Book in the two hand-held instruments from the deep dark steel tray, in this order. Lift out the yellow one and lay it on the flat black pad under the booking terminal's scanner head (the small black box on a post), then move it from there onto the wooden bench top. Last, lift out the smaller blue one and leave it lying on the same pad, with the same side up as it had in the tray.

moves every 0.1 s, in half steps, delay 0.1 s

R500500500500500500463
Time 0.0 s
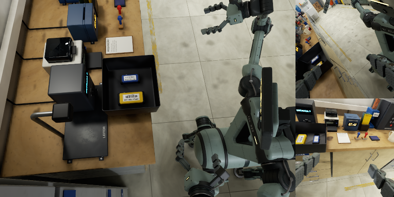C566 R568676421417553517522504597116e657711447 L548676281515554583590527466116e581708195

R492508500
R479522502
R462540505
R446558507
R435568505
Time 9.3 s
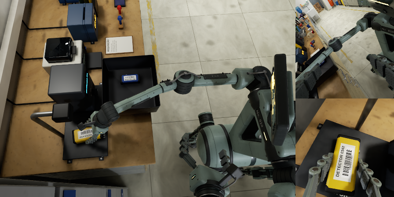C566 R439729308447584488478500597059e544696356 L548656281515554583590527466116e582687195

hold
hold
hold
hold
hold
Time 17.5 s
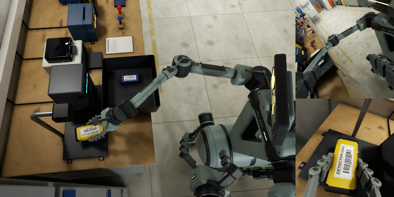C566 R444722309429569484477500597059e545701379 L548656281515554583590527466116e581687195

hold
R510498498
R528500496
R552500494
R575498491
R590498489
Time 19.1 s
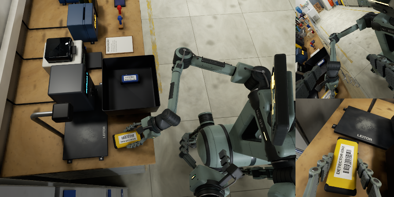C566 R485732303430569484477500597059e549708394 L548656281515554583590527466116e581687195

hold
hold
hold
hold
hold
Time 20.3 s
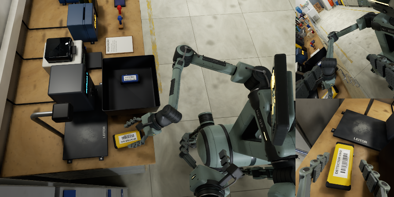C566 R486722305432571485479500598079e548703394 L548656281515554583590527466116e581687195

R513412539501504490487
R509428563501504490500
R507450583501504490500
R503474596501504490500
R503490602503504491500
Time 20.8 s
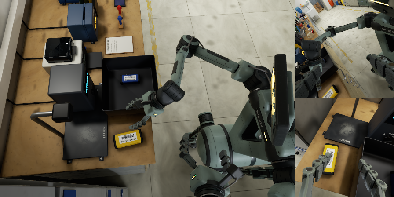C566 R489702321438578488483501598067e552692399 L548656281515554583590527466116e581687195

R503498602503506491500
R502502603501506490500
R500502602502504489500
R502502603502504489500
R502502603503506491500
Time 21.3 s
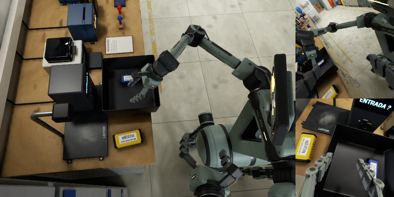C566 R490702353446584492487501599066e563694419 L548656281515554583590527466116e581687195

R500506602503506491500
R502526595503504491500
R503546585501504490500
R502566565501504490500
R501572542503504491500
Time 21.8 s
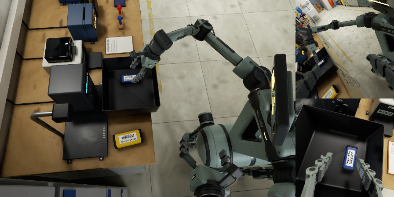C566 R491709376452588495491501600066e572698429 L548656281515554583590527466116e581687195

R502560524503504494500
R502540513501502496500
R502520504
hold
R500500500
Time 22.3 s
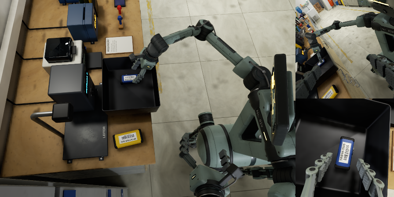C566 R491721381456590497492500600066e576703433 L548656281515554583590527466116e581687195

hold
R500502500
R499514499e501500501
R496526499e504504504
R494534500e504510504
R496536502e507512504
R496530499e503510503
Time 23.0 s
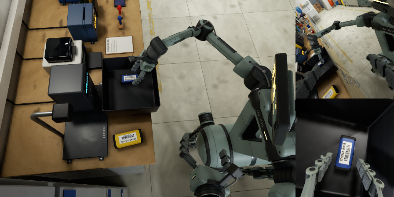C566 R490727381456590497493500600066e577705434 L548656281515554583590527466116e582687194

R499520499e503506503
R499510499
R500504500
hold
R500500500500498500467
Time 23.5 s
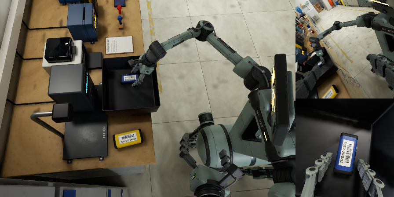C566 R490731380456590497492500600066e578706434 L548656281515554583590527466116e581687195

hold
hold
hold
hold
hold
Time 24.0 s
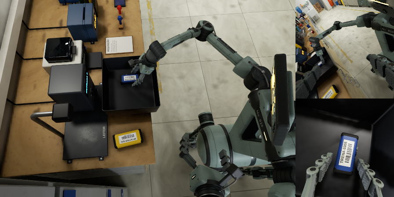C566 R490731380456590496492500600055e578706434 L548656281515554583590527466116e581687195

hold
hold
R500498500
R499488501
R497476500
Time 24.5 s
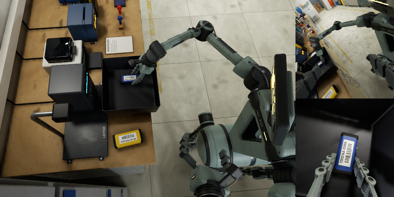C566 R490731381456590496492500600044e578706434 L548656281515554583590527466116e581687195

R497464500
R496460499
R497466497
R499476499
R499488501
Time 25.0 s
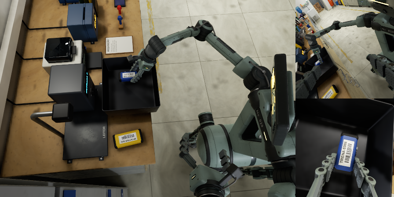C566 R489723380456590496492500600044e575703432 L548656281515554583590527466116e581687195

R500494500
hold
hold
R498480496
R495456490
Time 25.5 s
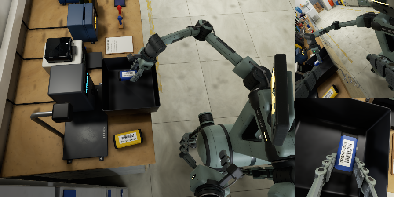C566 R489721380456590496492500600044e575703432 L548656281515554583590527466116e581687195

R494430480500498500500
R492416468501496501500
R490426441501496501500
R489448415501496501500
R488474398
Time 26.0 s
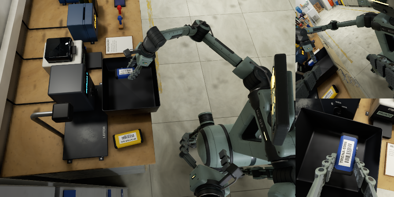C566 R487702370456590495489500599044e564693419 L548656281515554583590527466116e581687195

R489492391499496501500
R489500391499494501500
R489500391
R489500391499496501500
R489500391499496501500
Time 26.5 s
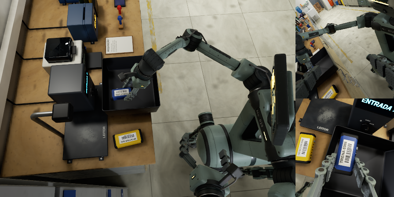C566 R484700340457590494485499599044e553689400 L548656281515554583590527466116e581687195

R485504393499496501500
R477510396500496500500
R458524411499494501500
R438538431
R424554461499496501500
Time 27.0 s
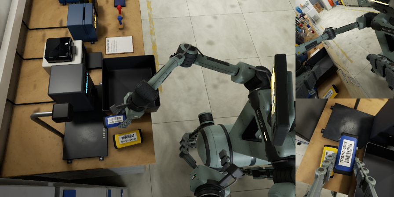C566 R477703314457590492482499598044e547687381 L548656281515554583590527466116e581687195

R415562486500496503500
R414568498500496503500
R417568504500496503500
R432560505
R448550506
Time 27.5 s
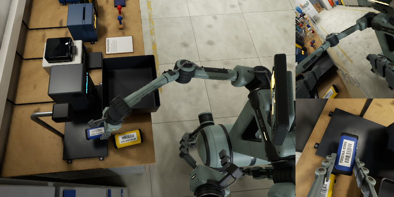C566 R453722309458590491478500598044e544693361 L548656281515554583590527466116e582687195

R465534505
R477524504
R489512503
hold
hold
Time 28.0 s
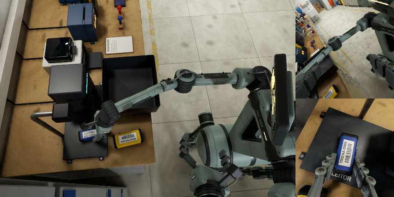C566 R446729309457590491478499598044e545694356 L548656281515554583590527466116e581687195

hold
R499500501500500500522
hold
hold
hold
hold
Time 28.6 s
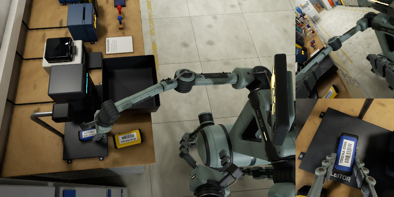C566 R446729309457590491478499598049e545694356 L548656281515554583590527466116e581687195

hold
hold
hold
R501496499
R510482498499500504500
R524464498497500509519
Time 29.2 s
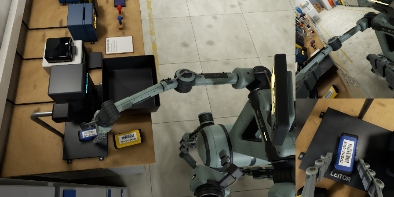C566 R446729309457590491478499598066e545694356 L548656281515554583590527466116e581687195

R542446501496500513500
R558430500495500517500
R572426502495500520500
R581430502495500520500
R579436500495500520500
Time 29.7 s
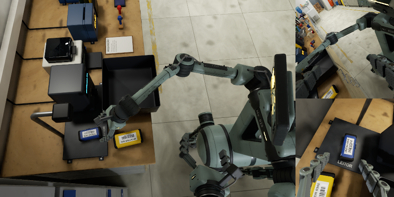C566 R459713309444582488478499598084e545693377 L548656281515554583590527466116e581687195

R572442502495500517500
R555456502496498513500
R535472500499498507500
R517488499499500501500
hold
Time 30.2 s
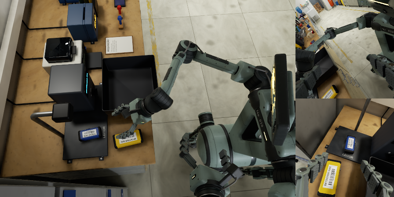C566 R477700309432572485477499597085e549690390 L548656281515554583590527466116e581687195

hold
R500500500
hold
hold
hold
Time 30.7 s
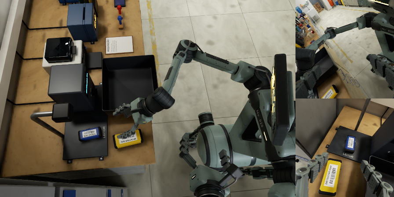C566 R477699309432572484478500597085e549690391 L548656281515554583590527466116e581687195

hold
hold
hold
hold
hold
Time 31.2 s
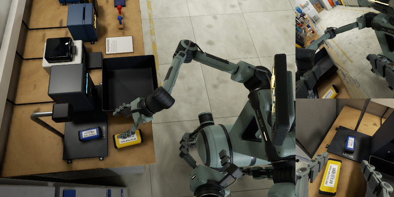C566 R477699309432572484478500597085e549690391 L548656281515554583590527466116e581687195

done
